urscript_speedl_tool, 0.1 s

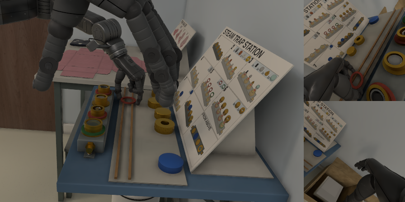R -37 104 262, 0 100 0, 99 0 12, 96, tips 15 -12 123, 21 106 124, 4 106 125, -13 107 122, -28 104 102. L -34 367 815, 0 100 -1, -91 0 42, 34, tips 15 -13 124, 15 -80 126, 6 -44 74, -10 -40 66, -21 -39 60. Base. Camera 386, 5 41 91, 99 -11 0

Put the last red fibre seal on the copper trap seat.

speedl(in_tool([0.000, 0.000, 0.000, 0.00, 0.00, 0.00]), a=5) # right
rq_move(0) # right
set_thumb([0.000, 0.000, 0.000]) # right
set_index([0.000, 0.000, 0.000]) # right
set_middle([0.000, 0.000, 0.000]) # right
set_ring([0.000, 0.000, 0.000]) # right
set_little([0.000, 0.000, 0.000]) # right
speedl(in_tool([0.000, 0.000, 0.000, 0.00, 0.00, 0.00]), a=5) # left
rq_move(180) # left
set_thumb([0.000, 0.000, 0.000]) # left
set_index([0.000, 0.010, 0.000]) # left
set_middle([0.000, 0.000, 0.000]) # left
set_ring([0.000, 0.000, 0.000]) # left
set_little([0.000, 0.000, 0.000]) # left
set_base([0.000, 0.000, 0.00])
